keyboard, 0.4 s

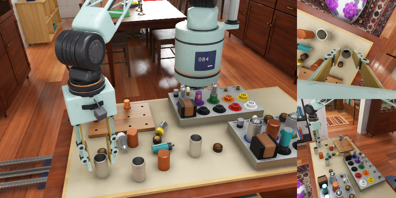R -163 536 556, 0 100 0, -92 0 -40, 53. Base. Camera 617, -2 52 86, 100 3 0

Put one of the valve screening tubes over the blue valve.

> x24
